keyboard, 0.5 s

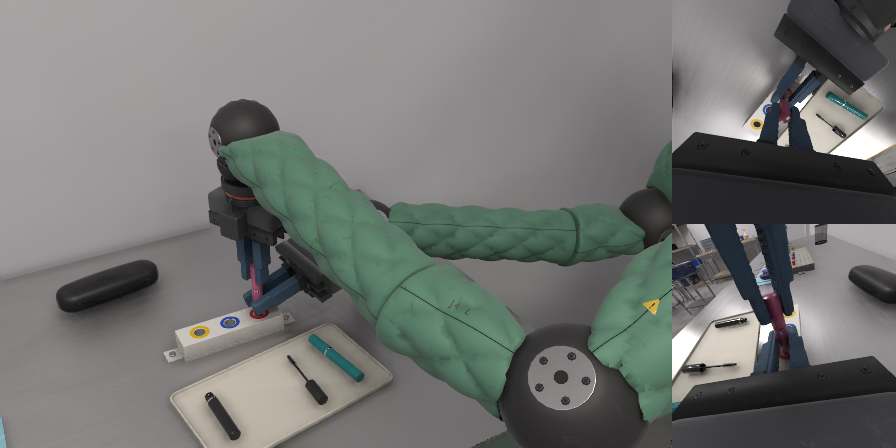R -117 598 812, -79 26 -56, -57 0 82, 14. L -116 548 812, 0 100 0, 83 0 -56, 14. Camera 649, 0 50 87, 100 0 0

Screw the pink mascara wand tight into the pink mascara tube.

R> x4 L> e57 x4
